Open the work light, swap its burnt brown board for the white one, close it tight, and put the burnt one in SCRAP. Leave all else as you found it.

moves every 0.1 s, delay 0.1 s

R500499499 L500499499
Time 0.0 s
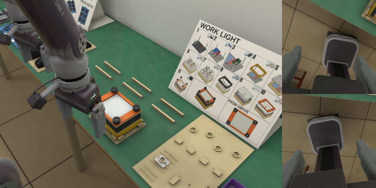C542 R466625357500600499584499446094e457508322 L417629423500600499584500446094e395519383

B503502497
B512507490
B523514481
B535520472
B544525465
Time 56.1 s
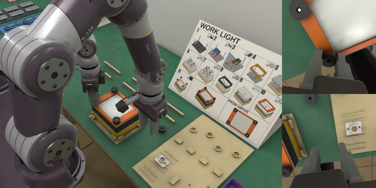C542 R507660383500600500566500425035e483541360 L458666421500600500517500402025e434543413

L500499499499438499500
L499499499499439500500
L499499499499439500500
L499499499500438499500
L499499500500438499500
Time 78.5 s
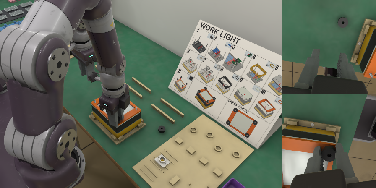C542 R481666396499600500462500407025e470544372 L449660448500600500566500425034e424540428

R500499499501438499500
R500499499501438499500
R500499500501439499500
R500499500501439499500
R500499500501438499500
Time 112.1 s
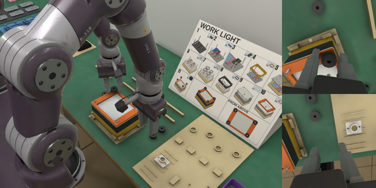C542 R506660383500600500566500425035e482541360 L474666435500600500600500504034e440549421

L499499500501562500500
L499499500500562500500
L500499500500561501500
L500500500501561500500
L499500499501561500500
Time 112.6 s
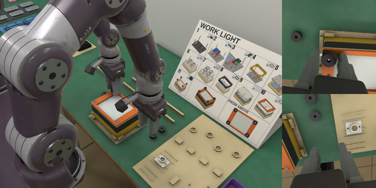C542 R506660383500600500566500425035e482541360 L474666435500600500547500412034e440549421

L498499499500561500500
L499499499500562500500
L500499500501562500500
L499499500501561500500
L499499500501561500500
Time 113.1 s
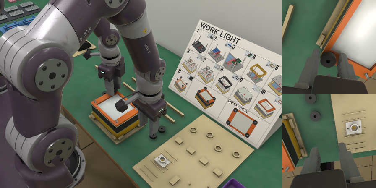C542 R506660383500600500566500425035e482541360 L474666435500600500441500420034e440549421

L499499500500561500500
L499499499500561500500
L499499499501561500500
L499499500501562500500
L499500500500562500500
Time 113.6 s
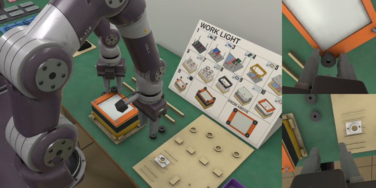C542 R506660383500600500566500425035e482541360 L474666435500600500402500518034e440549421

L499500500500557500500
L499499500500536500500
L499499499500514500500
hold
hold
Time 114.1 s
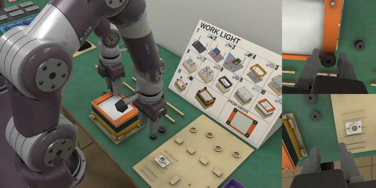C542 R506660383500600500566500425035e482541360 L474666435500600500443500582034e440549421

L500499500500474499482
L500499500500450499500
L499499500500439500500
L499499500500439500500
L499499500500438500500
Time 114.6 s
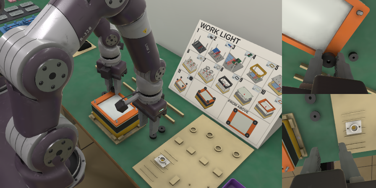C542 R506660383500600500566500425035e482541360 L474666435500600500408500538025e440549421

L499499500500438500500
L499499500500439499500
L499499500500439499500
L499499500499438499500
L499499500499438499500
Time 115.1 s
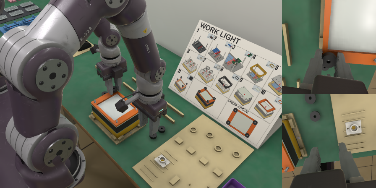C542 R506660383500600500566500425035e482541360 L474666435500600500426500433025e440549420

L498499500500439500500
L498499499500439500500
L498499499499438500500
L498499499499439500500
L498499499499439500500
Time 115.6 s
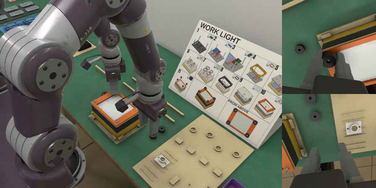C542 R506660383500600500566500425035e482541360 L474666435500600500529500404025e440549420

L498499499499439500500
L498499499499438499500
L499499499499438499500
L499499499499439499500
L499499499500439499500
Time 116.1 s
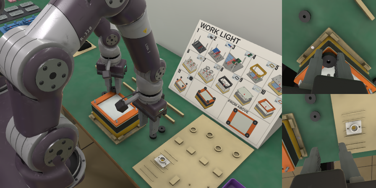C542 R506660383500600500566500425035e482541360 L474666435500600500599500484025e440549421

L499499499500438499500
L499499499500438499500
L499499499500439499500
L499499499500439499500
L499499499500439499500
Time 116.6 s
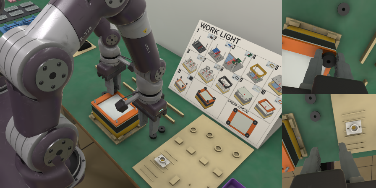C542 R506660383500600500566500425035e482541360 L474666435500600500557500582025e440549421

L499499499500447499510
L499499499500488500500
L500499499500533500500
L500499500500557500500
L500499500500562500500
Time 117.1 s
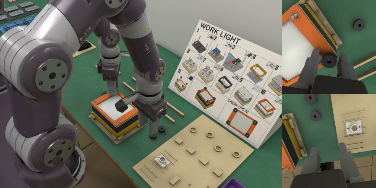C542 R506660383500600500566500425035e482541360 L474666435500600500517500598035e440549421

L499499500500562500500
L499499500500561500500
L499499500500561500500
L499500499500562500500
L499500499500562500500
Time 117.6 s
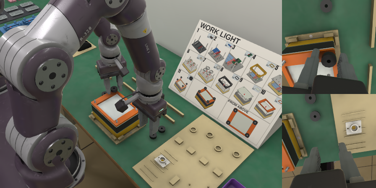C542 R506660383500600500566500425035e482541360 L474666435500600500596500527035e440549421

L499499500500561500500
L499499500500561500500
L499499500500561500500
L499499499500561500500
L499499499501561500500
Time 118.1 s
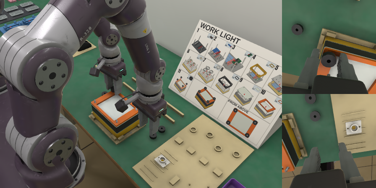C542 R506660383500600500566500425035e482541360 L474666435500600500566500425035e440549421

L499499500501562500500
L499500500500562500500
L499500500500561500500
L499499500500561500500
L499499499501562500500
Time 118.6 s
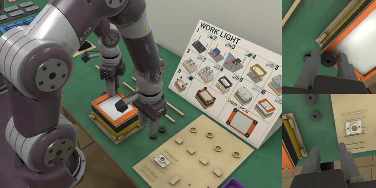C542 R506660383500600500566500425035e482541360 L474666435500600500461500408035e440549421

L500499499501562500500
L499499499501561500500
L499499500500561500500
L499499500500561500500
L499499500500561500500
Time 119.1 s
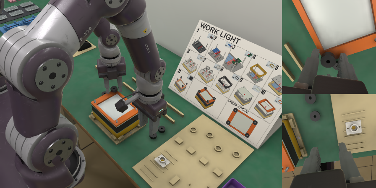C542 R506660383500600500566500425035e482541360 L474666435500600500400500507035e440549421

L499499500501562500500
L499499500500554500481
L500499499500512500500
L499500499500466499500
L499500500500442499500
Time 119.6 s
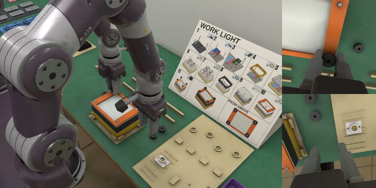C542 R506660383500600500566500425035e482541360 L474666435499600500431500572025e440549421

L499499500500438500500
L499499500499438500500
L499500500499439499500
L499500500500439500500
L499499500500438500500
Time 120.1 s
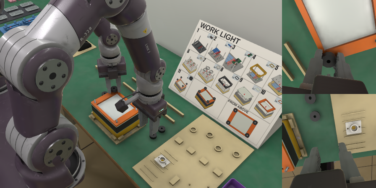C542 R506660383500600500566500425035e482541360 L474666435500600500404500472025e440549421

L499499500500438500500
L498499500500439500500
L498499499500439499500
L498499499499438500500
L498500499499438500500
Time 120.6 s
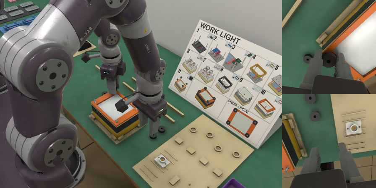C542 R506660383500600500566500425035e482541360 L474666435500600500484500401025e440549420

L498500499499439500500
L498500499499439500500
L498499499499439500500
L499499499499438499500
L499499499500438499500
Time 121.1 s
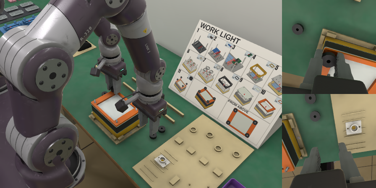C542 R506660383500600500566500425035e482541360 L474666435500600500582500443025e440549420

L499500499500439499500
L499499499499439499500
L499499499499438499500
L499499499500438500500
L499498499500439500500
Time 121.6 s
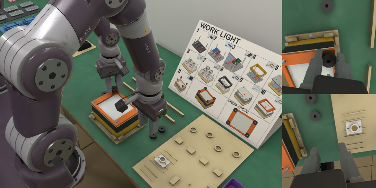C542 R506660383500600500566500425035e482541360 L474666435500600500581500559025e440549420

L499497499500439500500
L499497499500439500500
L500497499500443500500
L500498500500464499500
L499499500500486499500
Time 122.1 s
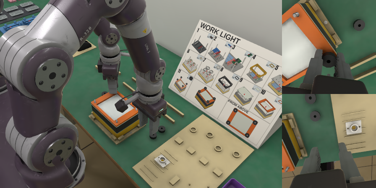C542 R506660383500600500566500425035e482541360 L474665435500600500496500600025e439548420

hold
hold
L499489503500521500500
L498480507500541500500
L496483515501550500500
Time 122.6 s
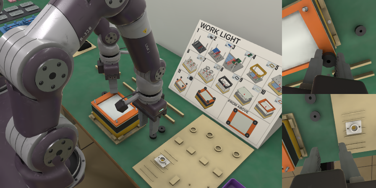C542 R506660383500600500566500425035e482541360 L474662436501600500503500600025e437546420

L494493522501550501500
L494498526500550501500
L494500526500550500500
L494502524501551500500
L494504523501551500500
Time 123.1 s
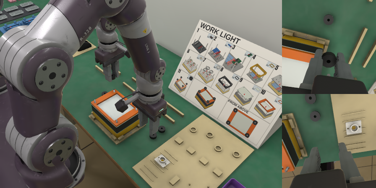C542 R506660383500600500566500425035e482541360 L471659446500600499575500566025e435546426

L495509521501550500500
L495516517501550500500
L497526513501551500500
L498535508501551500500
L499541503501550500500
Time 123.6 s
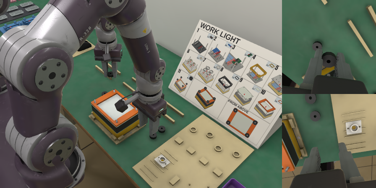C542 R506660383500600500566500425035e482541360 L469667456500600499598500479025e437552433

L499542500501547500500
L499535499501530499500
L499525499500512499500
L500513499
L500504499500500500510
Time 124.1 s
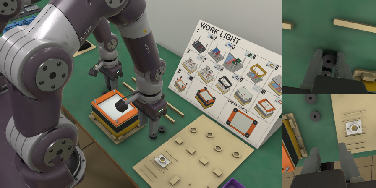C542 R506660383500600500566500425035e482541360 L469686457500600500566500425025e444566439

hold
L500500499
hold
hold
hold
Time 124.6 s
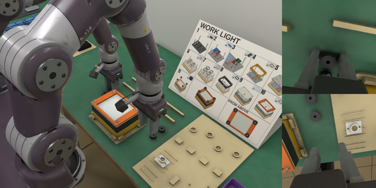C542 R506660383500600500566500425035e482541360 L469687457500600500566500425035e444567439

R492500508504500503525 L499489499
R484501517508500507500 L499477499
R479501522512500510500 L499464498500500499500
R476501525513500511500 L499457495499500499500
R475500527514500512500 L497456485495500496500
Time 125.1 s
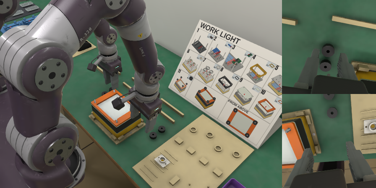C542 R500660391489599512565516426060e482542360 L469676457501600500566499425035e441560437

R476500528514500512500 L496461473491500493526
R479500525513500511500 L495473465488500491500
R483499520511500509500 L495485460486500489500
R490499511507500505500 L495493458485500488500
R496499504 L495497459486500488500
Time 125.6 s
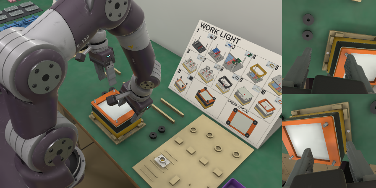C542 R489661403472591532560542432060e482547361 L467662441516597483565477427061e430547430

L496498465488501490500
L497498473490501492500
L498499484494500495500
hold
hold
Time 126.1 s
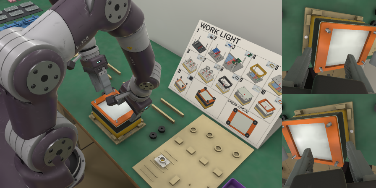C542 R489661404471590533560543432060e482548361 L466661428529590468560457432061e424547426

L499499499
hold
hold
R499499498
R499500498 L498500499
hold
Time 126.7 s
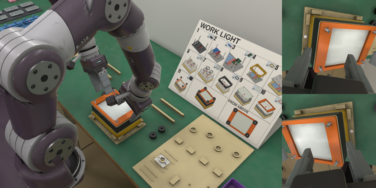C542 R489661404472590533560544432060e482548361 L466661427529590468560457433061e424547426

L499499499
hold
hold
R498509500 L500510498
R496517502 L501519497
R493518504 L503520494499499500500
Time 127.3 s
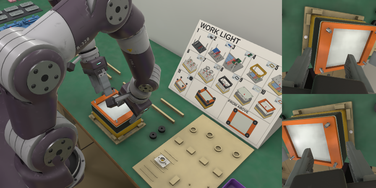C542 R488664404471590533560543432060e482549361 L466664427529590468560457433061e425548427

R493513506 L505515493
R493507505 L504508493
R494502504 L503501494
R495499504 L503499495
R496499504 L504499495
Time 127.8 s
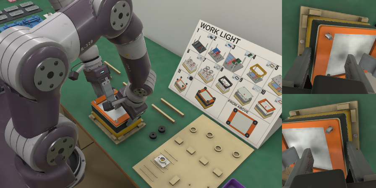C542 R485669406472590532560543432061e482554365 L468670424529590468561457433062e429554427

R496499504
hold
hold
R496491503 L503491495
R496482503 L503482495
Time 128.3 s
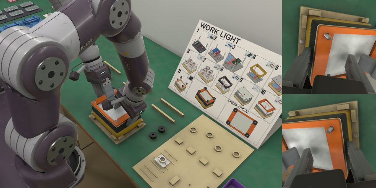C542 R485668407473591531560541432062e481553365 L468669424528591469561459433063e429553426

R496475503 L502475495
R496472503 L502471496
R496470504 L503470496
R498470506 L505471498
R507476513 L513476505
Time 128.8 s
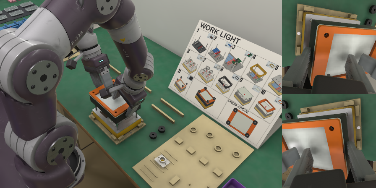C542 R485656407473591531560541432062e478545361 L468656424528591470561459432063e424545423

R516483521502500503500 L522482513
R524491528 L530490519
R528496531 L535496522
R528498532 L536499523
R527498532 L535499523
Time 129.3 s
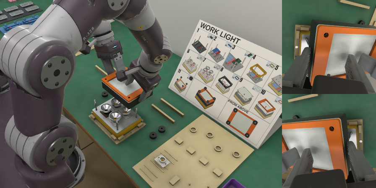C542 R498650417472591530560541432062e482544364 L481651435528591469561459433063e427544426

R527498532 L534498522
R527500532 L534499522
R525506530 L533506520
R522514527 L530514517
R514524520 L522524510
